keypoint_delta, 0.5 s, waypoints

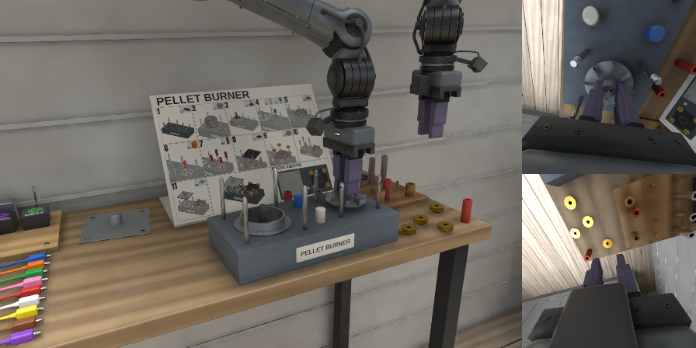R 351 186 834, 0 100 0, -28 0 96, 25. L 159 273 743, 0 100 0, -46 0 89, 21. Base. Camera 373, -1 31 95, 100 3 0

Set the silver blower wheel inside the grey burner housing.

R500500501 L500509500494501514507501487 B500500500
